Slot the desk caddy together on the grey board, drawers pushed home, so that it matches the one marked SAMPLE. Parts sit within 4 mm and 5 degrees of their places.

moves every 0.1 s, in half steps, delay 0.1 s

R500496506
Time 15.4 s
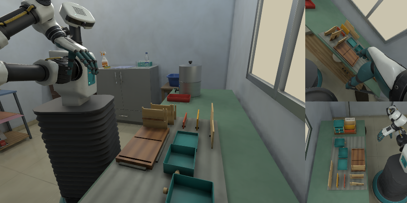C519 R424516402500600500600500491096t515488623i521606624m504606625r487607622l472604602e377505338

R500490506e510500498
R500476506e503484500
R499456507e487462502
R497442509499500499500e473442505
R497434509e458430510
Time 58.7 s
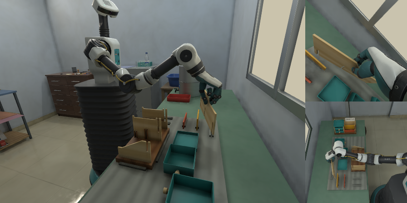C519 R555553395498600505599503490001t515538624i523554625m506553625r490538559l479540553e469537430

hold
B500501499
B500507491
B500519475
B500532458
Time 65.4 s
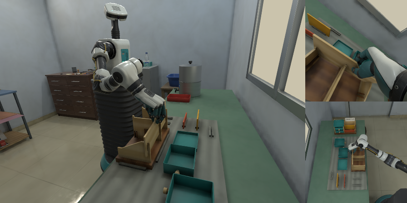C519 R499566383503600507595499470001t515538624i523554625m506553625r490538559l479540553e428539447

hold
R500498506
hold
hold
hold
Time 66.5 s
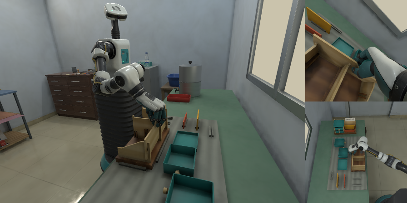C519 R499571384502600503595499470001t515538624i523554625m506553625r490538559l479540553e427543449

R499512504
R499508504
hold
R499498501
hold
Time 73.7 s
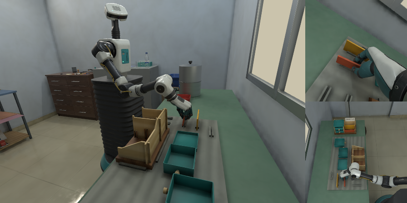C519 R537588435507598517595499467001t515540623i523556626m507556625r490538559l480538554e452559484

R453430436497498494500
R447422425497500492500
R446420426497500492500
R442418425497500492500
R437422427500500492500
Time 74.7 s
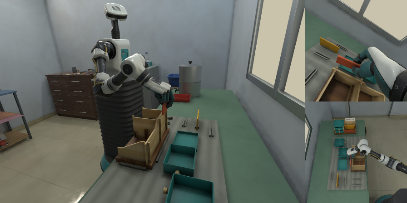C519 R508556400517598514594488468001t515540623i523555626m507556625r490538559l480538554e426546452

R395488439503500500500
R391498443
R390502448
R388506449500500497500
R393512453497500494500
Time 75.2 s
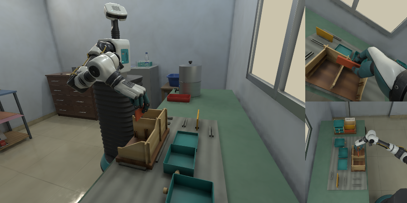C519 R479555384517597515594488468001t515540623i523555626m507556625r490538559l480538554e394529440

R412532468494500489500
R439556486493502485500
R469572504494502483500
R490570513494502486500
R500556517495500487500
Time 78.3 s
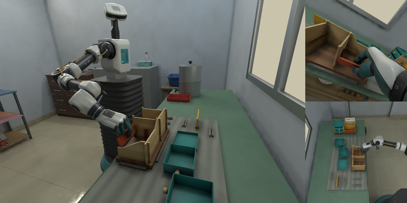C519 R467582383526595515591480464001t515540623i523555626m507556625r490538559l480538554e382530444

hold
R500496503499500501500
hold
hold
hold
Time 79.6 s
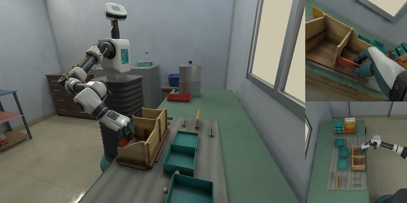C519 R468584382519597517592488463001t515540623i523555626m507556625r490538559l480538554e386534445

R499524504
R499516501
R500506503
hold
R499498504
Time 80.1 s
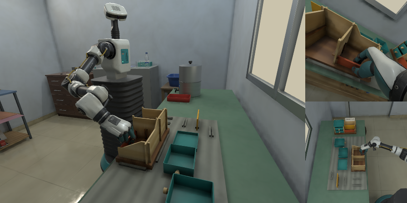C519 R468589382519597517592488463001t515540623i523555626m507556625r490538559l480538554e389537446

hold
hold
Rt501507497i499495498m500496498l500500501
R500496503t500499500i500499500m500499500l500500501
R500488503t500498500i500502500m500502500l501500500
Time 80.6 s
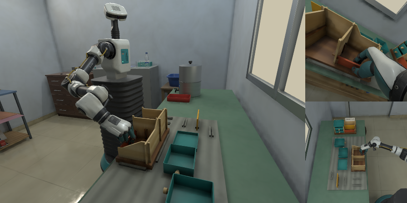C519 R468589382519597516592488463002t515539623i523555626m507556625r490538559l479538554e389537446

R500476503t500496500i500504500m500505500l501500500
R500460503t500490500i501512499m500511500r500500502l500500501
R502450504t500488500i500513499m500510500l500500503
R511442505500500503500t500491501i500509500r500501504
R527434512500500506500
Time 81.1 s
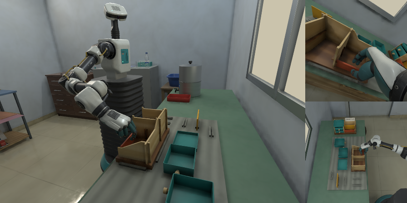C519 R468582382519597516592489463024t515528623i524567625m507567625r490538561l479538556e387534445

R551424519500500508500m499501500l500500501
R570420525497500511500r500501501l500500501
R586422535497502511500r500501501
R594430543495502509500r500501501l500501501
R600446551494500506500r500500502
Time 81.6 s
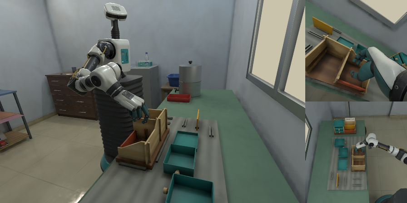C519 R483565388511598515593496462028t515525624i524569626m506568625r491539564l479538558e398537444

R603462557494498503500r500500502l500501501
R605480561494498500500r500501501
R605494564493496499500r500501501l500500501
R603506565494496500500
R602516567494496500500
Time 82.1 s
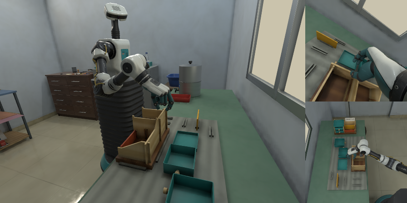C519 R509559401510599511593495464028t515525624i524569626m506568625r491540566l479539559e427546452

R599524567493496502500
R599530567493498504500
R598532568494498506500
R598534568494498506500
R595536568494498506500
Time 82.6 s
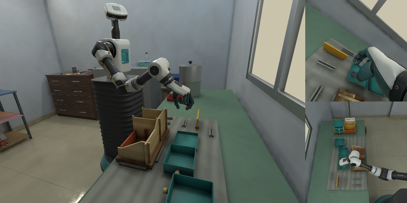C519 R534566417506600507594497467028t515525624i524569626m506568625r491540566l479539560e452549469

R594536567494498506500
R581532560494500506500
R563526547
R540526530
R520524516497500500500
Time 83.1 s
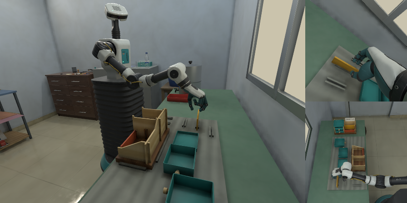C519 R554575431501600504595500467028t515525624i524569626m506568625r491540566l479539560e468543483

R506516508
hold
R499498501
hold
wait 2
R499514501t500505500i500493499m500496500
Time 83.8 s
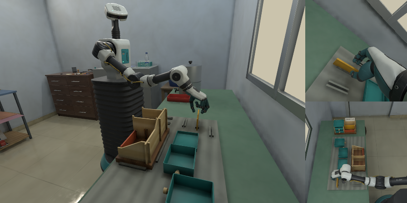C519 R556578432501600503595500467028t515525624i524569626m506568625r491540566l479539560e470543485

R499530501
R497544503t500505500i500494500m500496501
R499538501t500504500i500496500m500496500
R499530501t500504500i500496500m500495500
R499520501t500504500i500495500m500495500
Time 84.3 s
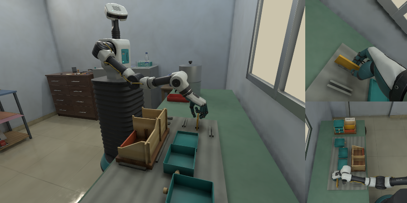C519 R556587431501600503595500467015t515531624i524561625m506563625r491540566l479539560e469544485

Rt500504500i500495500m500495500
R499502504t500504500i500495500m500495500
Rt500505500i500495500m500495500
Rt500505500i500495500m500495500
Rt500500499i500500499m500495500
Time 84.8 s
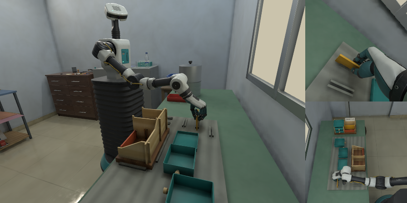C519 R556589431501600503595500467004t515536625i524555626m506555626r491540566l479539560e468544485

Rt501507497i499496498m500497498r500500499l500500499
Rt502515494i498493497m500495496r500500497l501500498
Rt502521492i498491496m499493495l501500497
Ri498491497r500500497
Rt502518493r500500497l501500497
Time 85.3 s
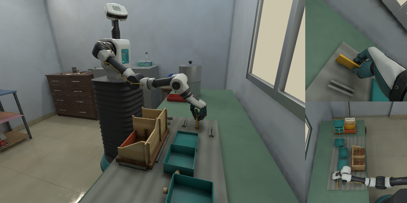C519 R556589431501600503595500467001t515538624i524554625m506554625r491540563l479539557e468544485

hold
Rr499498498l501499498
Rr499498498
hold
Rr500499498
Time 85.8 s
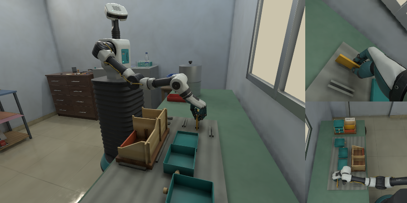C519 R556589431501600503595500467001t515538624i524554626m505554625r490538560l479538554e468544485

hold
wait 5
R499480501
R496466502
R484454490
R468452478500498497500
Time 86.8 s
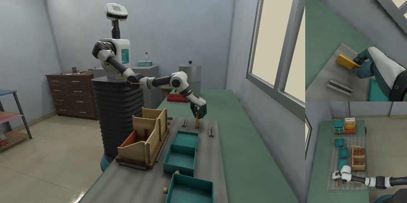C519 R555585431501600503595499467001t515538624i524554626m505554625r490538559l480538554e468544485

R447448460497498494500
R432446449497498494500
R424442441497500494500
R422438440500500494500
R419438440500500494500
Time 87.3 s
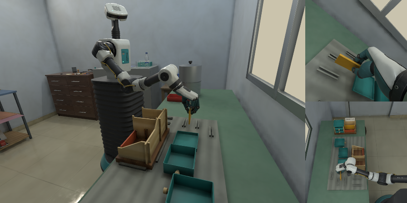C519 R541573419506600500595495468001t515538624i524554626m505554625r490538559l480538554e460549478

R421436438
R421440438500500497500
R419440437500500497500
R416446437501500496500
R415450436500500494500
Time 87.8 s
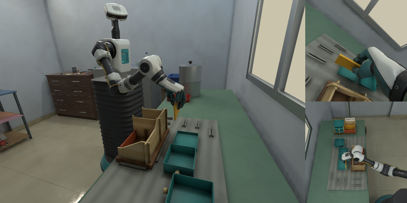C519 R521559404509600500594491468001t515538624i524554626m505554625r490538559l479538554e444548462

R411456434
R409464436498500496500
R408472434500500494500
R405482434500498494500
R404490436498500496500
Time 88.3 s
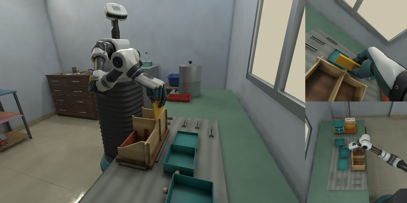C519 R499551387514599500594487468001t515538624i524554626m505554625r490538559l479538554e422541447

R404500442498500496500
R411520451497502494500
R424538466496502490500
R455556493495502487500
R482560513494500486500
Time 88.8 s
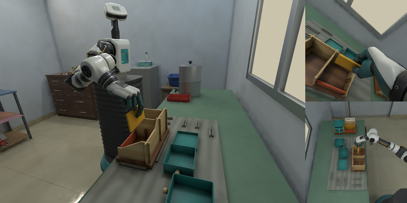C519 R478556374519598497593481468001t515538624i524554626m505554625r490538559l479538554e397531441

R499552521495500487500
R500536517496500490500
R500516511
R500504506
hold
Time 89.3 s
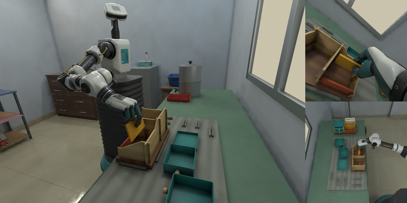C519 R478566377527596494591473469001t515538624i524554626m505554625r490538559l480538554e387531443

hold
hold
R502502510503502494500
R503508514505504489500
R502516513
R502518507
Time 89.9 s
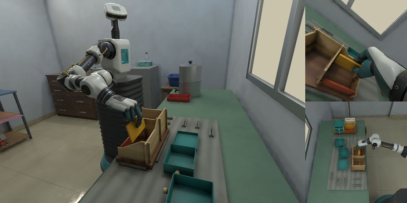C519 R478567378530595496590470467001t515538624i524554626m505554625r490538559l479538554e385531444

R502516504499500499500
R500512503
R497506503
R494500503
R493498504502500504500
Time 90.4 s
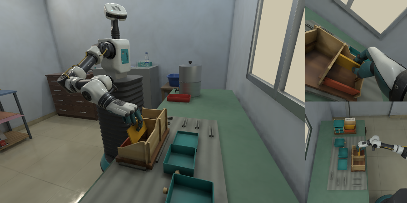C519 R479571379532595496589468467001t515538624i524554626m505554625r490538559l479538554e385533445

R497498503503500508500
R506498500506500520500
R513498498509500528500
R518500498511500529500
R517502500508500527500
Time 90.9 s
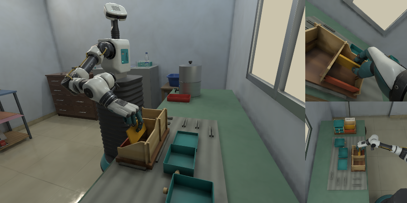C519 R479572378521598500592480466001t515538624i524554626m505554625r490538559l479538554e392536445

R510502501
R503496503502500507500
hold
hold
hold
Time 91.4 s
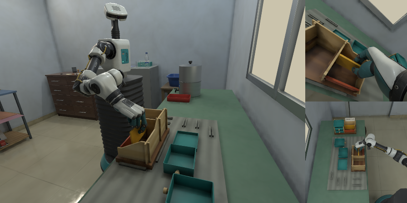C519 R480573378509600504593493465001t515538624i524554626m505554625r490538559l479538554e404540445

R503504500500500503500
R504512501500500506500
R506524503
R502530504500500503500
R500532503
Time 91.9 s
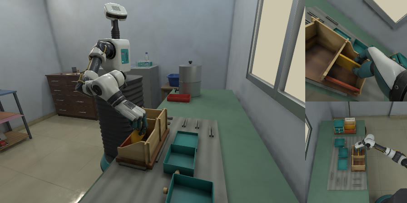C519 R481576378506600504594495465001t515538624i524554626m505554625r490538559l479538554e407541446

R497528503
R499522501
R500518503
hold
R499502504
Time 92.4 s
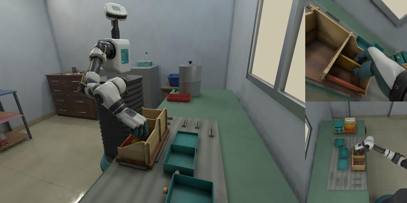C519 R481583378506600505594496465001t515538624i524554626m505554625r490538559l479538554e409543447

hold
hold
hold
Rt501509497i499495498m500496498l500500501
R500492503t501500500i500499500m500499500l500500501
R500482503t500498500i500502500m500502500l501500500
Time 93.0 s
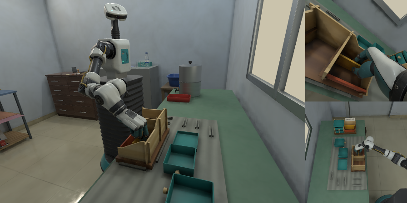C519 R481584378506600505594496465002t515538624i525554626m505555625r490538559l479538554e409543447

R500470503t500496500i500504500m500504500l501500500
R497454503t500490500i501514500m500511500r500500501l500500501
R497444503t500488500i499514499m500512500r500502505l500501503
R493444499500504500500t500492500i499510499r500501504l500500503
R489450497499510501500i499503500m501504500
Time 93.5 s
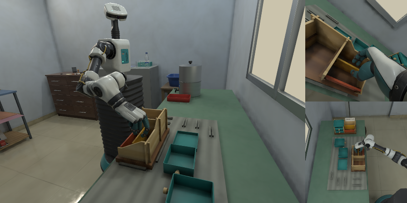C519 R481576378506600504594496465025t515526624i524567625m505566625r490538562l479538556e407541446

R477450492496516502500r500500502l500500502
R471450489496522502500
R471456489496522502500r500501501
R479466493499518501500r500501501l500501501
R487480499
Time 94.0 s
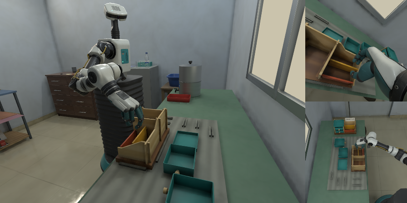C519 R475565375505600501587496451029t515525624i524568626m506568625r491539564l479538559e400537444

Rr500501501
R500496503r500501501
hold
hold
Rt500498501i500503500m500501500
Rt500485503i500519500m500511501r499500506l500500501
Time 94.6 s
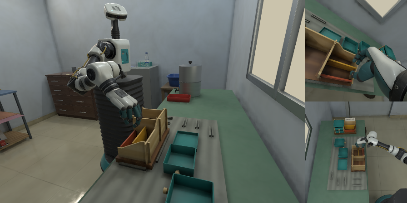C519 R474564374505600501586496449029t515525624i524568626m506568625r491540566l479539559e399536443

Rt500462498i499541493m500529499r498507527l501499515
Rt500449486i498549486m498545492r496543547l497521541
Rt499456482i497541483m498547484r496581535l492563539
Rt498474484i498523486m498531486r499580510l490583509
Rt501490492i499510493m499515491l493562486
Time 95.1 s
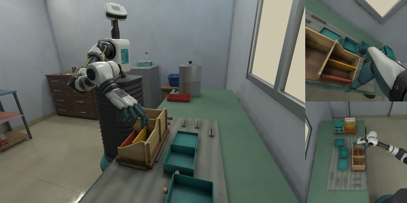C519 R474564374505600501586496449096t515475616i522620614m505613619r487579614l476559601e399536443

Rt501496495m499507495r501519491l499527483
Rl500508492
Rt500499499l500504495 B500498503
Rl500503496 B500490514
B501479528
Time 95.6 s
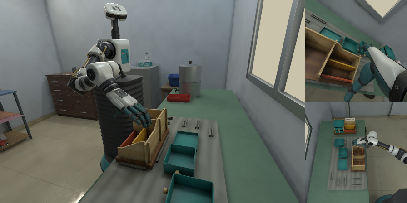C519 R475563375505600501586496449096t515464606i521630607m504630608r487630605l469623586e399536443

Rl500501499 B502469542
B503461553
B503456560
B503454563
B503456561
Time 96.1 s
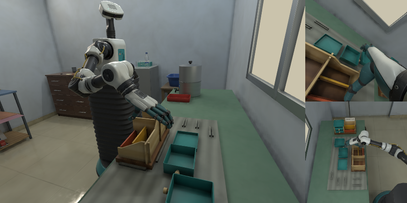C519 R496564369505600502593496463096t515464607i521630607m504630608r487630605l469625583e410536425

B503460556
B503466547
B502475534
B501486519
hold
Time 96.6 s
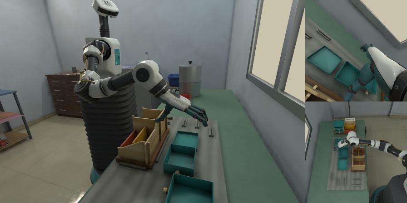C519 R522564367504600503598496481096t515464607i521630607m504630608r487630605l469625583e427536407

hold
hold
hold
hold
hold
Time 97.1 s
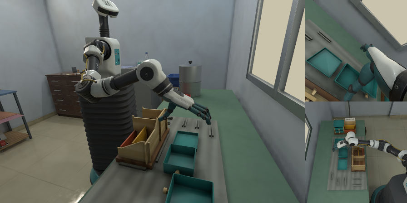C519 R523563368504600502598496482096t515464607i521630607m504630608r487630605l469625583e428536406

hold
hold
hold
hold
hold
